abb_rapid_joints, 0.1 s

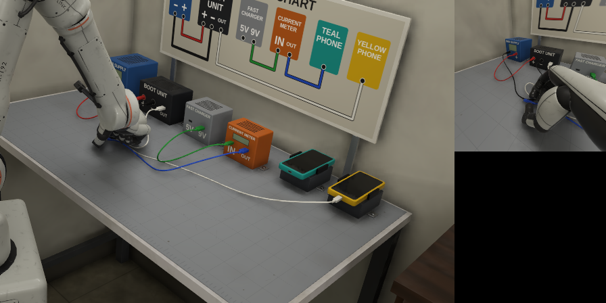R joints -33 17 130 109 37 -113, 432 441 5, -22 51 -83, 80 58 14, 5, tips 25 48 155, 25 86 157, 9 62 106, -14 57 94, -31 55 85. Torso joints 400. Base. Camera 60 -885 674, 45 78 -44, 89 -43 14
MoveAbsJ [-33.2,17.3,129.8,108.9,36.9,-112.7], vmax, fine, tool0;
g_MoveTo 4.5;
Set_thumb [24.6,48.5,154.7];
Set_index [25.3,86.5,156.5];
Set_middle [9.0,62.1,105.6];
Set_ring [-13.9,56.7,93.7];
Set_little [-30.6,55.0,84.9];
Set_torso [400.3];
Set_base [0.0,0.0,0.0];

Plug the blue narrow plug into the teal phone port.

MoveAbsJ [-33.3,18.0,129.8,109.7,37.3,-113.6], vmax, fine, tool0;
g_MoveTo 4.7;
Set_thumb [24.5,48.6,154.7];
Set_index [25.2,86.6,156.5];
Set_middle [8.9,62.1,105.7];
Set_ring [-13.9,56.7,93.6];
Set_little [-30.3,55.0,85.0];
Set_base [0.1,-0.1,0.0];
